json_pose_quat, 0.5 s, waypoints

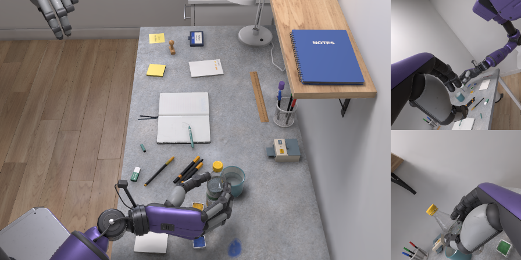R 678 -605 913, 99 11 -13, 11 -99 3, 48, tips 27 43 217, 37 118 219, 7 117 219, -22 116 212, -48 116 191. L 645 101 1159, -6 -50 -87, 18 85 -50, 60, tips 27 -39 217, 41 -125 220, 11 -125 219, -18 -70 116, -37 -69 104. Camera 137 -1058 1995, 46 46 -76, 70 -71 -1
{"right": {"position": [0.678, -0.605, 0.913], "rotation": [0.028, -0.751, -0.051, -0.658], "gripper": 0.048, "thumb": [0.027, 0.043, 0.217], "index": [0.037, 0.118, 0.219], "middle": [0.007, 0.117, 0.219], "ring": [-0.022, 0.116, 0.212], "little": [-0.048, 0.116, 0.191]}, "left": {"position": [0.645, 0.101, 1.159], "rotation": [0.008, -0.094, -0.961, 0.259], "gripper": 0.060, "thumb": [0.027, -0.039, 0.217], "index": [0.041, -0.125, 0.220], "middle": [0.011, -0.125, 0.219], "ring": [-0.018, -0.070, 0.116], "little": [-0.037, -0.069, 0.104]}}

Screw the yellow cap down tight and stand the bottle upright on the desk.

{"right": {"position": [0.684, -0.747, 0.915], "rotation": [-0.057, -0.750, 0.045, -0.657], "gripper": 0.034, "thumb": [0.030, 0.077, 0.208], "index": [0.036, 0.100, 0.214], "middle": [0.007, 0.107, 0.216], "ring": [-0.021, 0.113, 0.212]}, "left": {"position": [0.644, 0.112, 1.162], "rotation": [0.011, -0.044, -0.960, 0.277], "ring": [-0.018, -0.070, 0.115], "little": [-0.037, -0.068, 0.104]}}
